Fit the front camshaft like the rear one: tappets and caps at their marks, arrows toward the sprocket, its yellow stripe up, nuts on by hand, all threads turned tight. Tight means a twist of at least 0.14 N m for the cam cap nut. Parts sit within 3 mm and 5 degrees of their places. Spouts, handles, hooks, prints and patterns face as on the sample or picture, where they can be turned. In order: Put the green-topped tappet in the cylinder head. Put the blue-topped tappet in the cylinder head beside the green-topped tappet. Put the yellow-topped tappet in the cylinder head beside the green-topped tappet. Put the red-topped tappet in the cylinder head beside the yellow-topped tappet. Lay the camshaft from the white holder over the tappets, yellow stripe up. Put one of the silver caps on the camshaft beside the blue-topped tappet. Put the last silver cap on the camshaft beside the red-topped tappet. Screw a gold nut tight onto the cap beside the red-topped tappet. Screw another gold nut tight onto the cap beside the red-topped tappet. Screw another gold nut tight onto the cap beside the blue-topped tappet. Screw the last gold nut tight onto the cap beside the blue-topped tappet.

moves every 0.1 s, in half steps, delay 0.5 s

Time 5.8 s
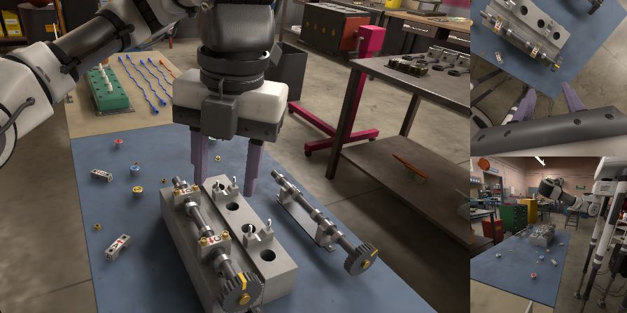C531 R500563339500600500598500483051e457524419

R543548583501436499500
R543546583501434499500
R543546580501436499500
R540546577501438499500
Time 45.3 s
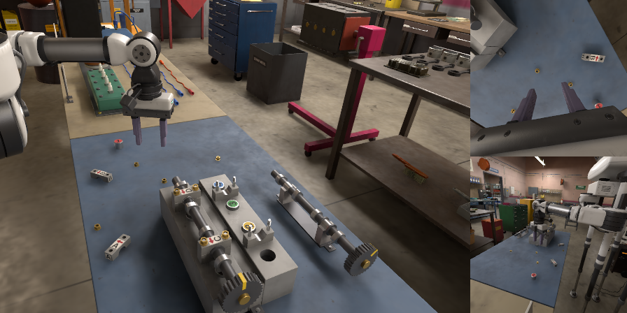C531 R450607441501600500400501491050e360552420

R450520556501432501500
R452520554500432500500e489518488
R451520553500432500500e489518488
R452520551501434501500e492512491
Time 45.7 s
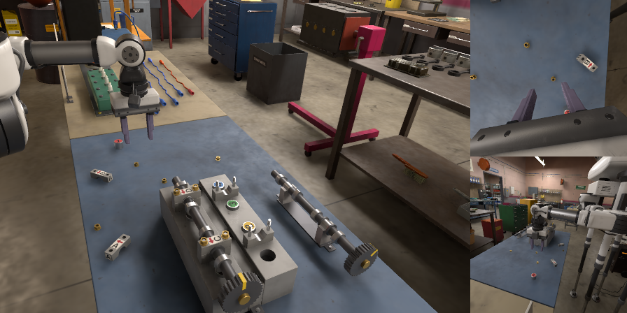C531 R439611453500600500418500442050e355554416

R455518549501438501500e495510494
R466514536501454501500e496508496
R477508526501470501500e497506497
R489504512500484500500
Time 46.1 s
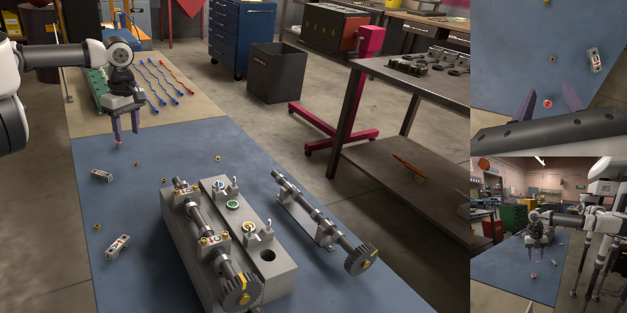C531 R428616465500600499458500409050e352557413

hold
R500500500
hold
R500502500
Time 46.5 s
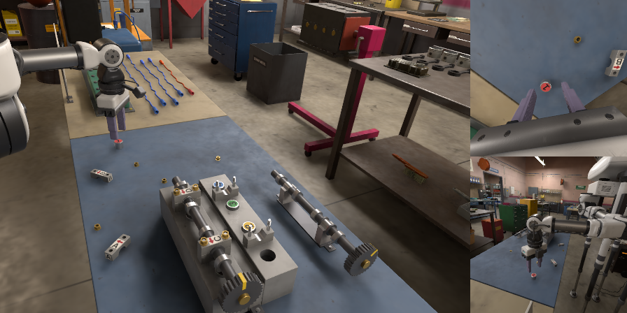C531 R419620474500600500497500400050e352559413

R501510501
R501522501
R501528501
R501528501
R500522500
